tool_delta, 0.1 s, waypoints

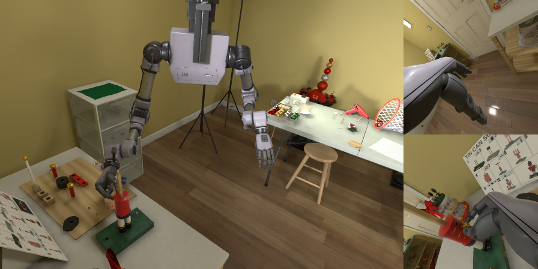R -291 722 691, 68 27 -68, -73 21 -65, 2, tips 16 33 124, 21 56 126, 5 45 63, -12 43 55, -28 41 51. L 363 746 1023, 12 99 -9, 0 9 100, 96, tips 15 12 123, 26 -105 124, 5 -106 125, -16 -106 122, -40 -102 103. Base. Camera 898, 4 51 86, 100 -7 0

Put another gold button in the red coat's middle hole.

R500500500500500500498t502509498i499491497m500500500r500499501l500499500 L500500499 B500500500
